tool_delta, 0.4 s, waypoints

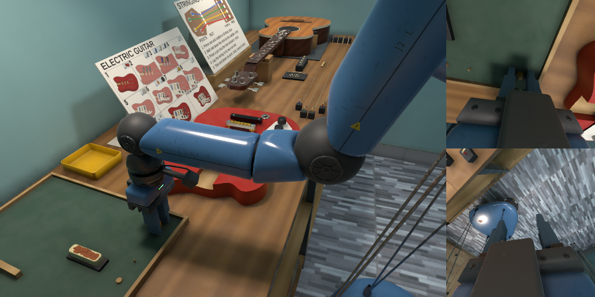R 478 414 961, 0 100 0, 75 0 67, 60. L -161 506 485, 0 100 0, 40 0 92, 24. Base. Camera 529, -2 55 83, 100 4 0

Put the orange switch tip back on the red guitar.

R500500500 L500500500500500500476 B500500500
